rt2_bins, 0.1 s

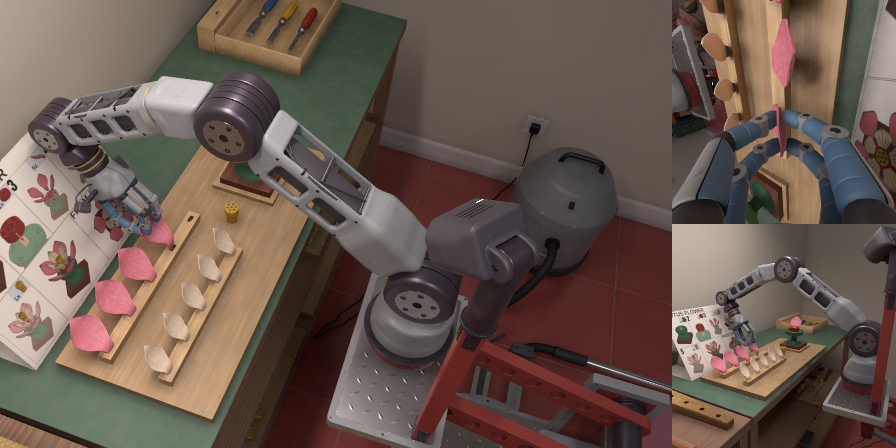R 856 -19 99, -57 2 -82, 82 -4 -57, 0, tips 18 -11 146, 18 5 146, -18 7 146, -18 -9 146. Base. Camera 357 687 1147, 11 -62 -78, -96 -28 9

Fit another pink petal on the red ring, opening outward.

0 122 119 138 128 128 112 254 128 128 128 128 128 128 128 128 128 128 128 128 128 128 128
